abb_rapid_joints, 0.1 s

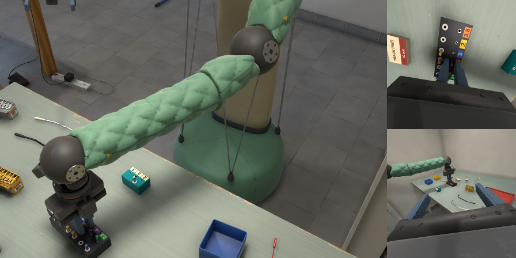R joints -26 25 22 130 -84 44 -65, 543 -371 261, 78 63 -7, 63 -77 11, 110. L joints 50 0 -34 47 26 -91 98, 978 35 47, 0 0 -100, -96 27 0, 14. Torso joints 830. Camera 1336 474 831, -65 -32 -69, -45 89 1
T_ROB_R: MoveAbsJ [-25.5,25.0,21.9,129.7,-84.1,44.1,-64.6], vmax, fine, tool0;
T_ROB_R: g_MoveTo 110.0;
T_ROB_L: MoveAbsJ [50.4,0.5,-34.2,47.1,25.8,-91.2,98.3], vmax, fine, tool0;
T_ROB_L: g_MoveTo 13.8;
Set_torso [829.9];

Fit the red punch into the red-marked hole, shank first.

T_ROB_L: MoveAbsJ [50.5,0.6,-34.1,47.5,25.8,-91.6,98.3], vmax, fine, tool0;
